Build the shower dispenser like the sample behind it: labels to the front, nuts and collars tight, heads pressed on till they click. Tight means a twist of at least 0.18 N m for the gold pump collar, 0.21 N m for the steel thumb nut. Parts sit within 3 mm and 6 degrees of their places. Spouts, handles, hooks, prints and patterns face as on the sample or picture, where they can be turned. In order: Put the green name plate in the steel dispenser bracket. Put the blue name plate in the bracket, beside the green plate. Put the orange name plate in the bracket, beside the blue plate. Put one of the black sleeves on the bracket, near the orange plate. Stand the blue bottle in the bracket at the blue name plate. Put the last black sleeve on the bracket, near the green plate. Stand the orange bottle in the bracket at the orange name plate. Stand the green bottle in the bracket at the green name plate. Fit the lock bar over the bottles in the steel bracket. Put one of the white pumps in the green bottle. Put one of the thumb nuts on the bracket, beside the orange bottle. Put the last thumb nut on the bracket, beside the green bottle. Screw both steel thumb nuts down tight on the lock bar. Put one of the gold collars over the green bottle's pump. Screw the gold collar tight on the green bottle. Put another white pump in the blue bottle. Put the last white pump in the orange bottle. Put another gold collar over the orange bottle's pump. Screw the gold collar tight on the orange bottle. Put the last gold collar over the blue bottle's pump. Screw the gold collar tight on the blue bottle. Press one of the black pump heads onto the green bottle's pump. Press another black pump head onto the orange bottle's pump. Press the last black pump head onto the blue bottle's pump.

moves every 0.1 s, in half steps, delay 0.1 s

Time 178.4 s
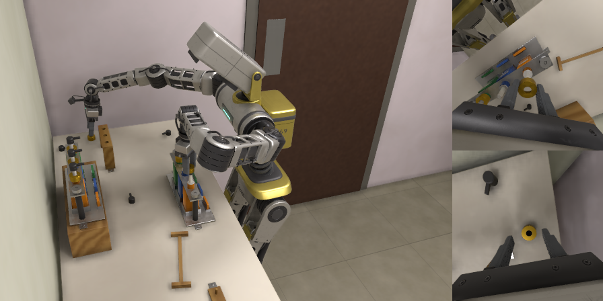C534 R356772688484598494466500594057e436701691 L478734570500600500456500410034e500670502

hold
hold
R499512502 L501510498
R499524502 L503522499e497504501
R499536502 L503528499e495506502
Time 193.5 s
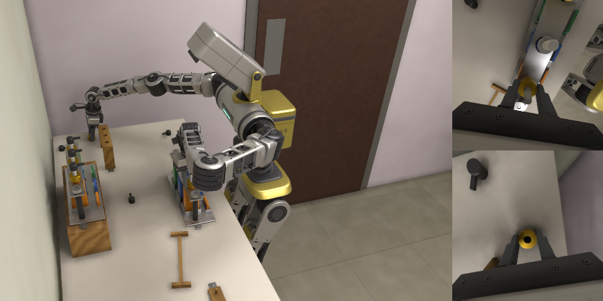C534 R356781689484598494466500594034e435708686 L478750571500600500590500544034e495685501

L498500499500502500513
R500498500 L498496499
R500478500 L500476500
R500450500 L501452498500500500500e509468503
R502418501 L503432491500490500500e523456493
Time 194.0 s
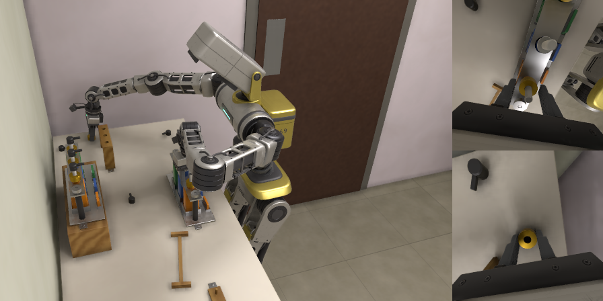C534 R356778689484599494466500594034e435704689 L478746571500600500590500543047e496682501

R506398496500496500500 L506426477500476500500
R516394484503488499500 L511452455498456499500
R531402473505476498500 L514486435500438500500
R551420456507460498500e528440546 L517504426500428500500
R569442441508448496500 L517506426500426500500
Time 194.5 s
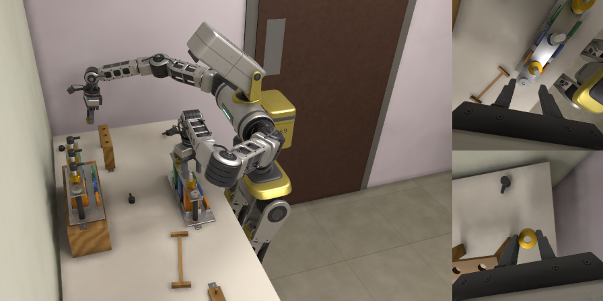C534 R361752684485599495454498589034e441687701 L481735560500600500568500574047e512679492

R581464433510440495500 L517506427498428499500
R582480429510436495500 L515506427498428499500e585518470
R583488425508434494500 L517506426500428500500e586520479
R585490426508434494500 L517504426500428500500e584522485
R586488424506434494500 L517504426498428499500
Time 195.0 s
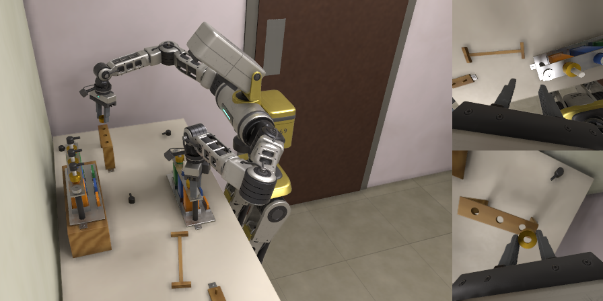C534 R382744666491600497413494549034e447681708 L485736540500600500506500600047e535685485

R585488426506434494500 L517504427498428499500
R585488426505434493500 L517506427500428500500
R585490426505434493500 L517506426500428500500
R585488426505434493500e489480477 L517506426498428499500
R585488426503434492500e485478469 L516506429498432499500
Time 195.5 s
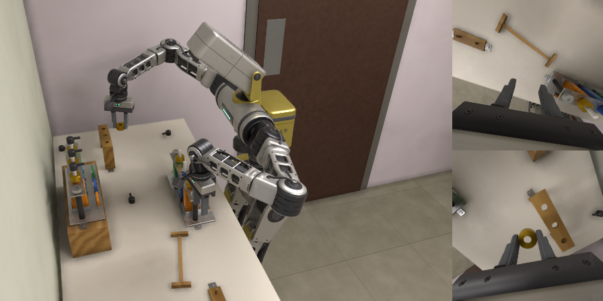C534 R405741647497600499401497490034e447678706 L490738520500600500442500581047e554692485

R585488426503434491500e483478464 L513516445500446500500
R584488428503434492500 L508526465500466500500
R583488427501434492500 L504520482498484499500
R584488428499436491500
R584488428499436491500
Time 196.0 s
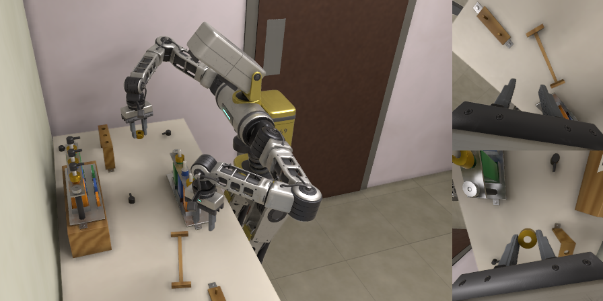C534 R428738627504600502425504434034e441673694 L492742509501600500417501556047e560696486

R584488428497434490500e479484433
R584488428497434490500e481484426
R583486427497436490500e483486420
R584486428495436490500
R584488428493436489500
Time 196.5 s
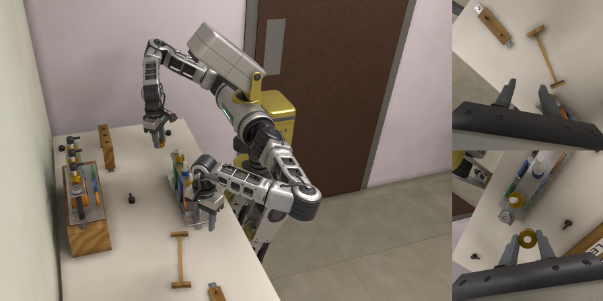C534 R451734607510599504477506403034e436670674 L492742509501600499417501556047e560695486

R584488428493436489500
R579490430493438489500
R561504447494452492500
R537518466496470494500e502510452
R516516484
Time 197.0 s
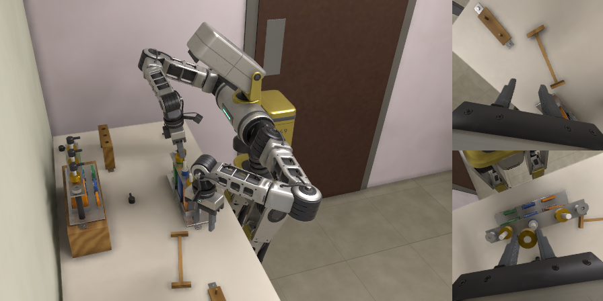C534 R471733590516599506530501404034e435672653 L492742509500600500417501556047e560695486

hold
R499500502500500500500
R499500502
R500502500
R500510500
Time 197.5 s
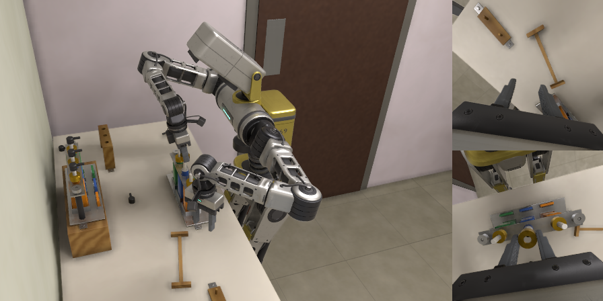C534 R472735589516598506533500405034e435672652 L492742509500600500417501556047e560695486

R497520501
R497526501
R500530500
R503540499
R502546501
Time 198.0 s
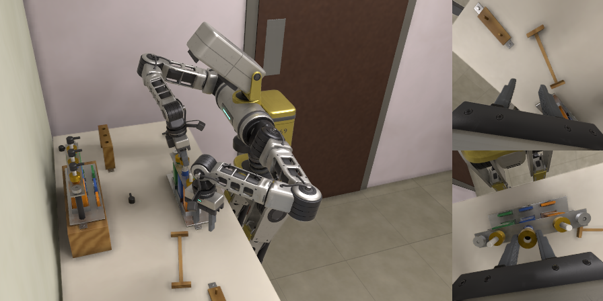C534 R472741589517598506533500405034e434676651 L492742509500600500417501556047e560695486

R500538500
R500526500
R500512500
R500504500
hold
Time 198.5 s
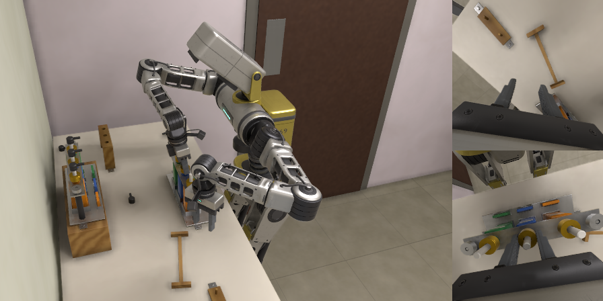C534 R472748589516598506533500405034e434679650 L492742509500600500417501556047e560695486

hold
R500502500500500500511
hold
R500502500499500504500
R500500500497500509500
R498500499495500515500
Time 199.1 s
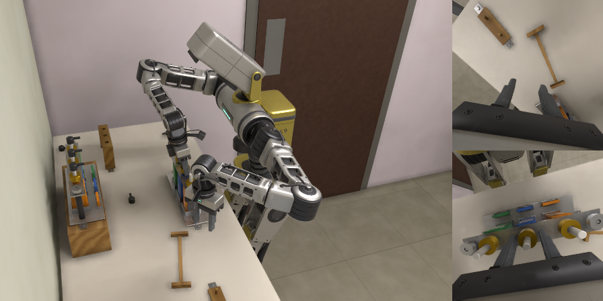C534 R472749589514599505533500405045e434678650 L492742509500600500417501556047e560695486

R498500499493500521500
R498500499493500519500
R500500500494500513500e508480494
hold
R500500500
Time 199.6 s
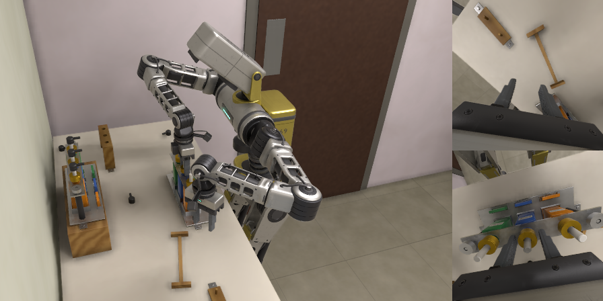C534 R472749589500600500533500405045e436673649 L492742509500600500417501556047e560695486

hold
R500500500500500500478
hold
hold
hold
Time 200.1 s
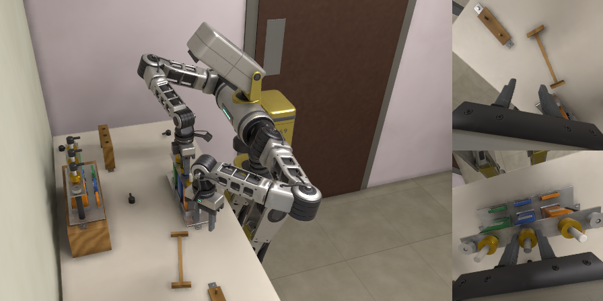C534 R472749589500600500533500405034e436673649 L492742509500600500417501556047e560695486

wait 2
R500500500502546501500
R500502500502592501500
R500502500500612500500e510478497
R500502500500612500500
R500502500500612500500
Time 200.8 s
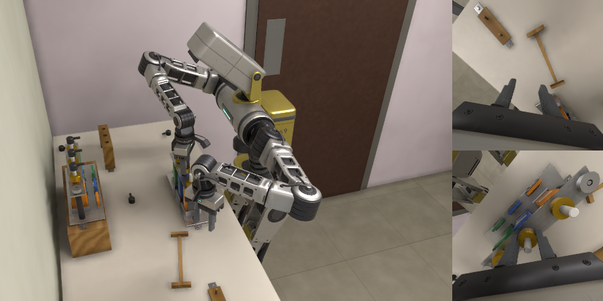C534 R472749589500600500460500408034e437669648 L492742509500600500417501556047e560696486

R500502500500614500500 L498500499
R500502500500614500500e513474494
R500502500500612500500
R500502500500612500500
R500502500500612500500
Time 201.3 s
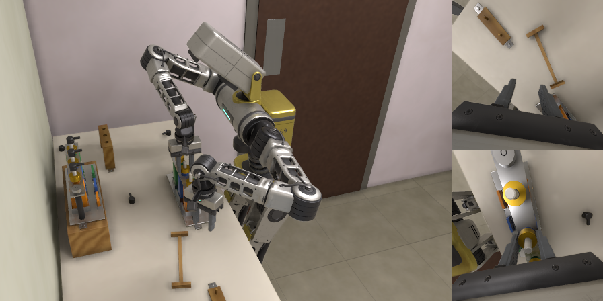C534 R471749589500600500401500488034e440663647 L492742509500600500417501556047e560695486

R500502500500612500500e518472491
R501502498500612500500
R501502498500614500500
R501502498498614499500e525468490
R500502500498612499500
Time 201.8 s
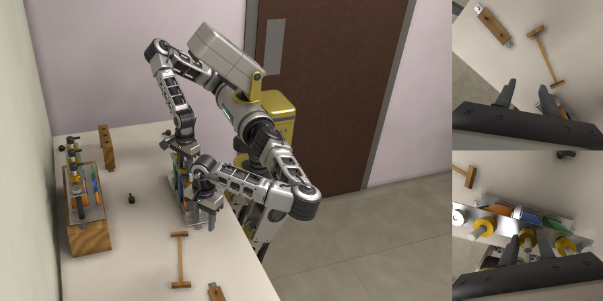C534 R471749589499600500440499580034e446655644 L492742509500600499417501556047e560695486

R501500498498612499500
R501500498500612500500
R501500498500612500500
R501500498498612499500
R501500498498604499511
